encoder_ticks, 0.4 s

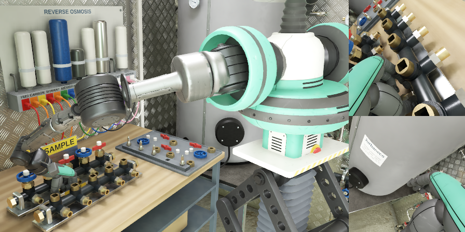R joints 66 118 -15 137 106 -94 58, 264 -355 486, -1 0 -100, 88 -48 -1, 96, tips 15 -12 123, 21 106 124, 4 106 125, -13 107 122, -28 104 102. L joints 66 73 -101 57 146 -63 -115, 392 514 27, 3 2 -100, -30 95 2, 6, tips 15 -33 123, 16 -63 124, 7 -44 72, -10 -40 64, -21 -39 58. Torso joints 335. Base. Camera -505 753 597, 77 -56 -32, -58 -81 1
2797,3394,1876,3606,3254,982,2708,96,15,-12,123,21,106,124,4,106,125,-13,107,122,-28,104,102,2797,2881,902,2697,3713,1333,738,6,15,-33,123,16,-63,124,7,-44,72,-10,-40,64,-21,-39,58,335,0,0,2048

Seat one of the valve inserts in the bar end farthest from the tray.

2792,3391,1880,3605,3253,982,2709,96,15,-12,123,21,106,124,4,106,125,-13,107,122,-28,104,102,2796,2913,905,2758,3695,1392,735,14,14,-27,124,15,-67,125,6,-44,73,-10,-40,65,-21,-39,59,335,0,0,2048
